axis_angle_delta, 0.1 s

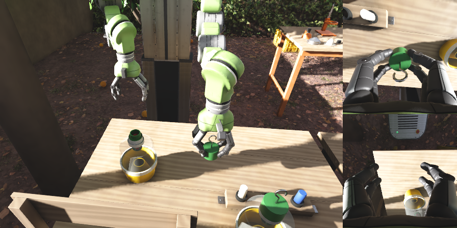R 304 -99 1000, 0 0 -100, 0 100 0, 91, tips 18 -54 147, 18 53 147, -18 54 147, -18 -54 147. L 554 208 982, 1 0 -100, 8 -100 0, 30, tips 19 23 146, 18 -23 146, -18 -24 146, -18 24 146. Base. Camera 1006 135 1447, -80 -8 -60, -10 100 -1

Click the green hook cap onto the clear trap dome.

right position: 0.0 0.0 0.0; gripper: 9.2; thumb: 0.0 0.0 0.0; index: 0.0 0.0 0.0; middle: 0.0 0.0 0.0; ring: 0.0 0.0 0.0
left position: -0.1 -4.6 3.3; rotation: -0.56 0.83 0.01 0.5; gripper: 1.5; thumb: 0.0 -0.9 -0.2; index: 0.0 1.4 -0.5; middle: 0.0 1.4 -0.4; ring: 0.0 -1.5 -0.5
base: 0.0 0.0 0.0
